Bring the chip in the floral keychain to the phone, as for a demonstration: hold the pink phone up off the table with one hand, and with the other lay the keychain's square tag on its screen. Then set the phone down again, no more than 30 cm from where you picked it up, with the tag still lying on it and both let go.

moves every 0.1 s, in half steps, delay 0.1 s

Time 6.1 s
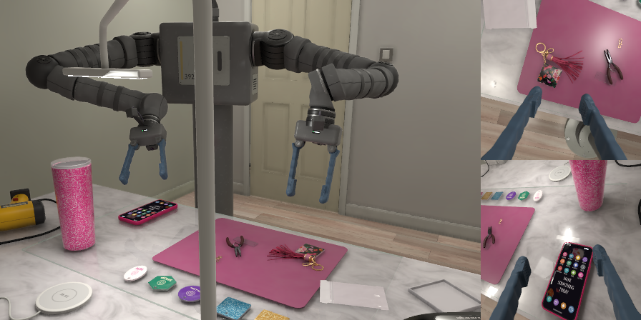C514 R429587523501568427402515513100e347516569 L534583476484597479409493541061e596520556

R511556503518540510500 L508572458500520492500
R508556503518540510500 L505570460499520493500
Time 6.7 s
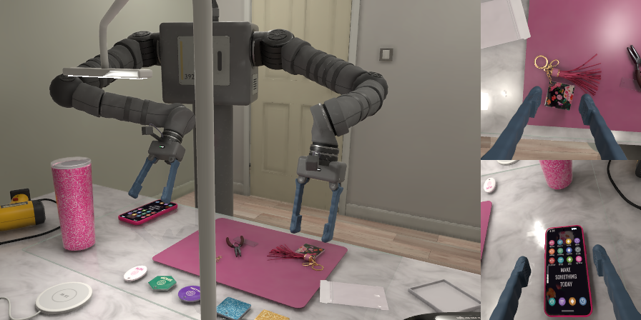C514 R431601524470578445414502550100e370529558 L535602466487598484419499558061e585527548

R500508503506510503500 L499512496
R499504501
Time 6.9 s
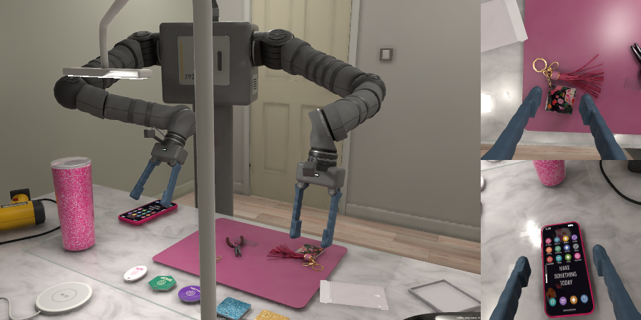C514 R431602524467579448415500553100e371529557 L535603465487598483420499560061e585528548

hold
L500500500
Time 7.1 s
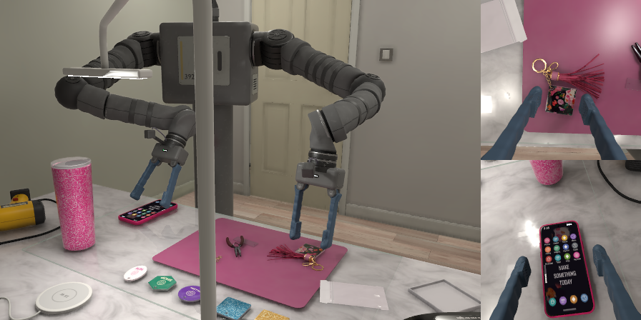C514 R431602524466579448416500554100e372529557 L535604465487598483420500560061e584528548

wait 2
R500502500 L499504501
R497506500 L499506501
R496512501 L497510503
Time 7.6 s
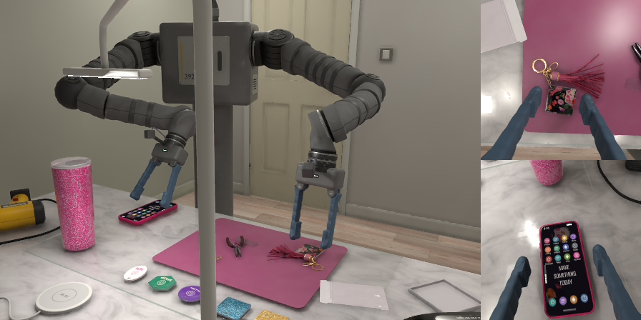C514 R431603524467579448416500554100e372530557 L535604465487598483420500560061e584528548

R496514501500502500500 L499512501
R499514501 L499514501
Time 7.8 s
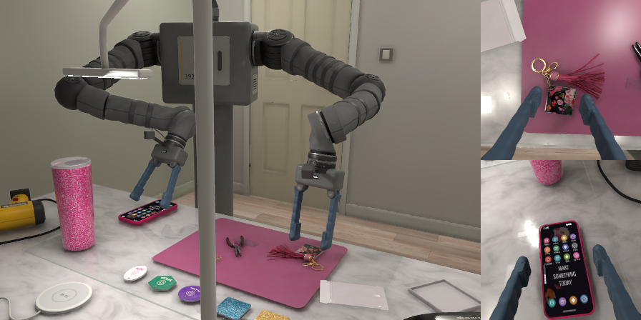C514 R431603524466579448416500554100e372530557 L534605465487598483420500560061e584528548

R500514500 L500514500
R500514500 L500514500
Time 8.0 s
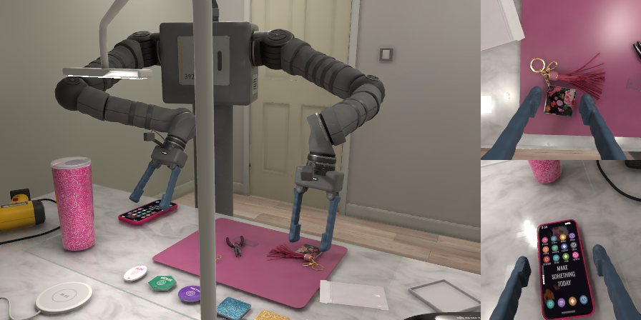C514 R430605524466579449416500555100e372531558 L534606465487598483420500560061e584529548

R500514500 L501514501
R501514501 L501514501
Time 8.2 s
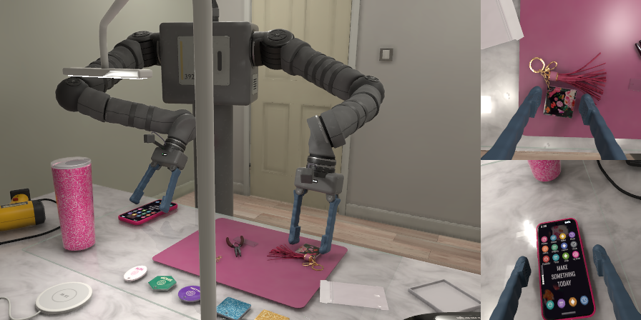C514 R430606524466579449416500555100e372532558 L534607465487598483420500560061e584530548

R501514501 L500514500
R500514500 L500514500
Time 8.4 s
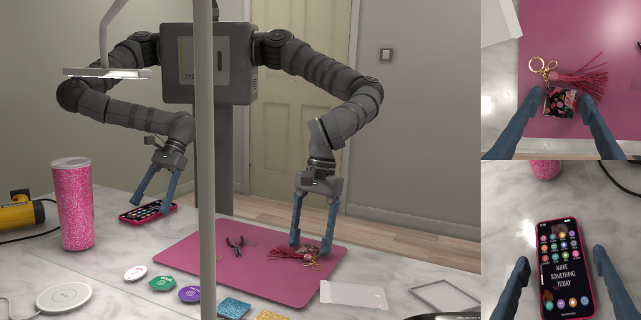C514 R430607524466579449416500555100e373532558 L534608466487598483420500560061e584530548

R500514500 L500514500
R500496500 L500500500
